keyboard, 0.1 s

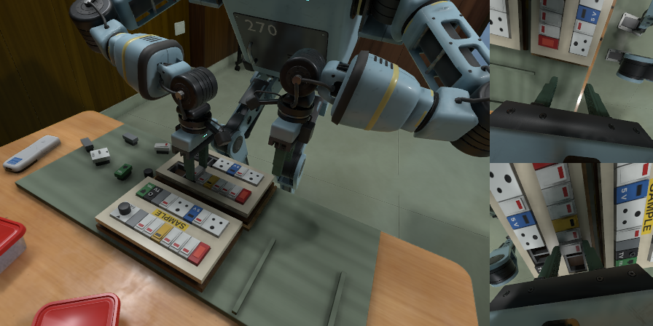R -78 437 511, 1 100 0, -47 0 -88, 42. L 120 375 480, 0 100 0, 47 0 88, 52. Base. Camera 519, 6 62 78, 100 -9 0

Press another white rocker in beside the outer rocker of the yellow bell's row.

R> f5 x11
